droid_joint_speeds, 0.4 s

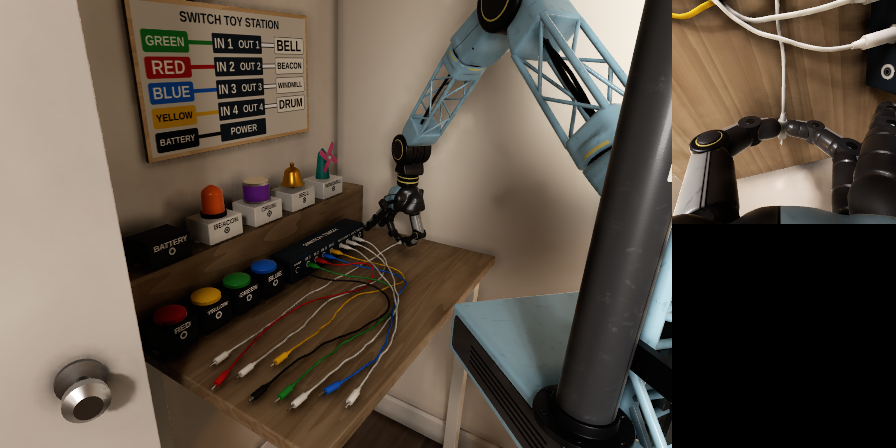R joints -4 44 5 96 -4 37 -15, 778 106 29, 5 3 -100, 89 45 6, 4, tips 0 -16 158, 30 119 162, 0 11 160, -30 120 161. Torso joints 438. Base. Camera -346 504 528, 92 -17 -35, -18 -98 0

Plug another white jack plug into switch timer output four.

[0.23, -0.17, 0.24, 0.09, -0.08, 0.04, -0.56, 1.00, 0.000, 0.005, -0.002, 0.000, -0.003, 0.003, 0.000, -0.008, -0.005, 0.000, -0.009, 0.008, 0.000, 0.000, 0.000, 0.000]
